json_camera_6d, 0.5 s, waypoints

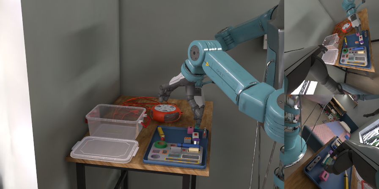R 220 109 1434, 0 95 31, -7 31 -95, 17, tips 16 24 124, 15 68 125, 6 45 64. L 116 48 1096, -1 95 30, 56 25 -79, 96, tips 15 36 106, 21 -129 107, 4 -130 108. Base. Camera 598, 1 -95 -30
{"right": {"position": [0.220, 0.109, 1.434], "rotation": [0.998, 0.023, -0.067, -0.070, 0.312, -0.947], "gripper": 0.017, "thumb": [0.016, 0.024, 0.124], "index": [0.015, 0.068, 0.125], "middle": [0.006, 0.045, 0.064]}, "left": {"position": [0.116, 0.048, 1.096], "rotation": [0.831, -0.160, 0.533, 0.556, 0.255, -0.791], "gripper": 0.096, "thumb": [0.015, 0.036, 0.106], "index": [0.021, -0.129, 0.107], "middle": [0.004, -0.130, 0.108]}, "base": [0.000, 0.000, 0.000]}

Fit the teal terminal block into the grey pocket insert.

{"right": {"position": [0.183, 0.129, 1.369], "rotation": [0.811, 0.228, -0.539, -0.585, 0.319, -0.746], "gripper": 0.002, "thumb": [0.016, 0.039, 0.120], "index": [0.017, 0.054, 0.122], "middle": [0.006, 0.045, 0.063]}, "left": {"position": [0.116, 0.048, 1.096], "rotation": [0.831, -0.160, 0.533, 0.556, 0.255, -0.791], "gripper": 0.096, "thumb": [0.015, 0.037, 0.107], "index": [0.021, -0.129, 0.107], "middle": [0.004, -0.131, 0.108]}, "base": [0.000, 0.000, 0.000]}
